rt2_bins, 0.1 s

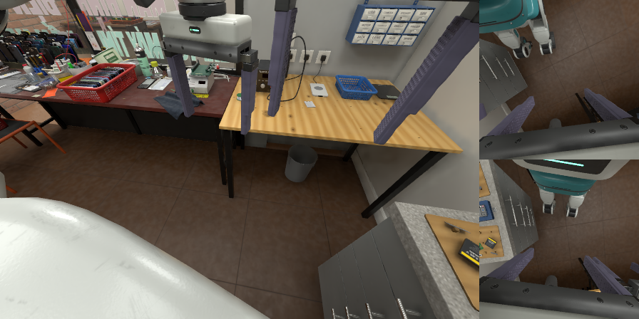R 371 25 281, 0 0 -100, 0 100 0, 128. L 395 220 211, 0 0 -100, 0 100 0, 128. Base. Head 27 46. Camera 141 36 409, 62 31 -72, 45 -89 0

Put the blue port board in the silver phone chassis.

0 128 128 128 128 128 128 0 128 128 128 128 128 128 0 139 128 128 128 128
